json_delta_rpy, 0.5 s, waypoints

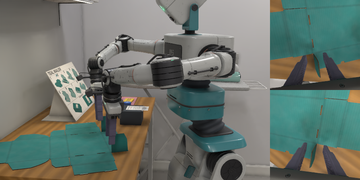R 434 -191 71, -1 22 -98, 3 -98 -22, 50. L 426 75 71, 1 -22 -98, 3 -98 22, 50. Base. Camera 611 1243 519, -23 -95 -21, -97 24 0

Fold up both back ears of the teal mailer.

{"right": {"position": {"x": 138.3, "y": -34.3, "z": -22.3}, "rotation": {"roll": -5.6, "pitch": -0.4, "yaw": 0.2}}, "left": {"position": {"x": 135.7, "y": 42.9, "z": -21.7}, "rotation": {"roll": 5.7, "pitch": 0.3, "yaw": -0.1}}}
